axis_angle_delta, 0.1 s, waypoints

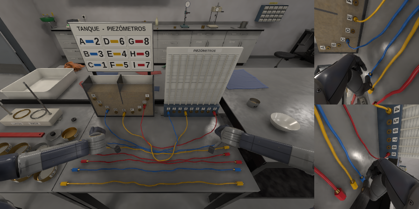R 496 -391 21, 1 -63 -78, 95 24 -18, 6, tips 17 32 107, 18 62 108, 6 43 74, -10 40 66, -21 39 60. L 492 350 19, 3 62 -78, -100 5 1, 6, tips 18 -32 106, 18 -62 108, 7 -44 74, -10 -40 66, -22 -39 60. Base. Head 0 41. Camera 117 0 623, 75 0 -66, 0 -100 0

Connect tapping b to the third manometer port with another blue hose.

right position: 0.0 0.2 -0.8; rotation: 0.01 -1.00 -0.05 1.2; gripper: 0.7; thumb: 0.0 -0.1 0.0; index: -0.1 0.0 0.0; middle: 0.0 0.0 0.0; ring: 0.0 0.0 0.0; little: -0.1 0.0 0.0
left position: 0.1 0.0 -0.8; rotation: 0.99 0.17 0.01 0.3; thumb: 0.0 0.0 0.0; index: 0.0 0.0 0.0; middle: 0.0 0.0 0.0; ring: 0.0 0.0 0.0; little: 0.0 0.0 0.0
base: 0.1 0.0 0.0
head: -0.2 -0.1
